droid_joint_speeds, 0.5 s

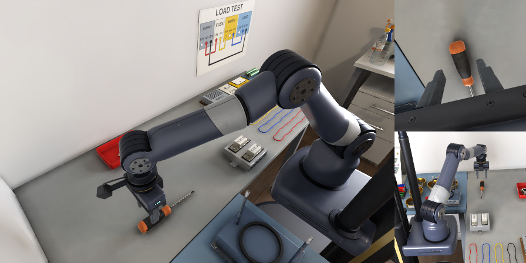R joints -62 58 48 0 73 -24, 345 539 81, 0 1 -100, 100 -6 0, 51. Torso joints 451. Base. Camera 51 693 637, 50 -57 -65, -72 -69 5

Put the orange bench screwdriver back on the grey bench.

[0.00, -0.41, 0.29, 0.01, 0.13, 0.00, 0.00, 0.000, 0.000, 0.000, 0.000]
